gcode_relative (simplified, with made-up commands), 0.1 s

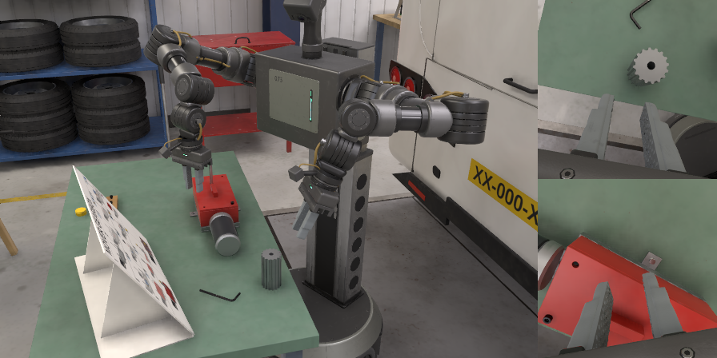R 513 -33 958, 0 0 -100, 22 -97 0, 30. L 523 394 1006, 36 -21 -91, -50 -87 0, 27. Base. Camera 1262 1070 1633, -62 -65 -45, -72 69 -1

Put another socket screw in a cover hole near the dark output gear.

T1 G91 G1 X12.4 Y-19.7 Z-2.5 A0.1 B0.1 C1.8 S29.6
